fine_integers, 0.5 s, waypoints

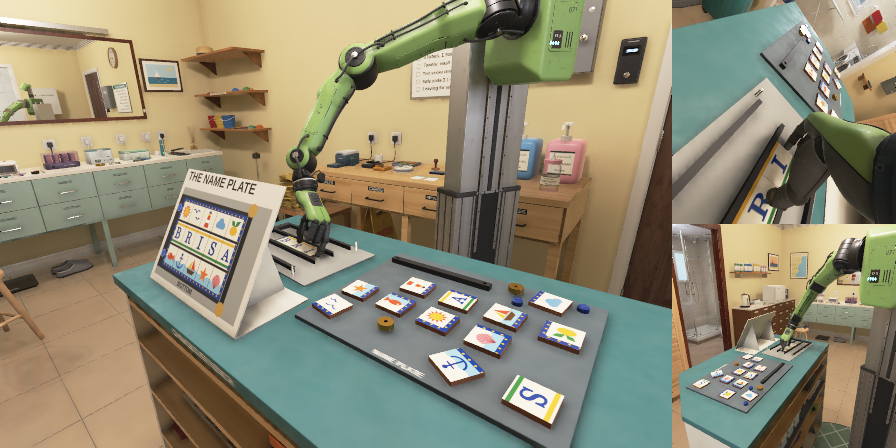R 36 -648 29, -7 -33 -94, 91 36 -19, 42, tips 15 8 124, 15 87 126, 6 43 74, -10 40 66. Base. Camera 866 -839 367, -90 29 -32, 32 95 -3
3581,-64847,2899,16383,24912,-4766,4192,1459,800,12391,1480,8678,12554,648,4307,7411,-1008,4031,6596,0,0,0

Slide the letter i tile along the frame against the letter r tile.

3097,-65502,5753,16372,25665,-3681,4104,1455,810,12392,1495,8522,12555,650,4316,7359,-1007,4037,6599,1,-1,-3
